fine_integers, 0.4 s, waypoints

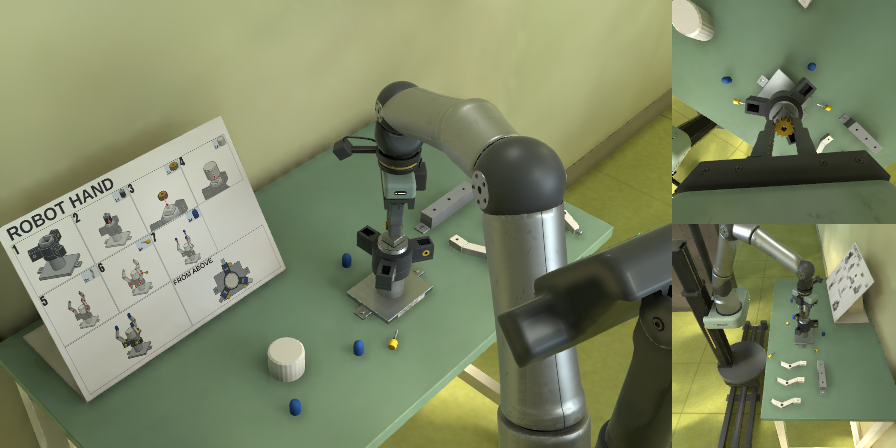R 499 -248 165, 0 0 -100, 72 -70 0, 27. Base. Camera -166 577 1073, 53 -54 -65, -72 -70 0
49944,-24813,16460,28935,12196,1,2666,0,0,0

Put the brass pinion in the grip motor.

49947,-24813,15602,28935,12184,8,126,2,-21,0
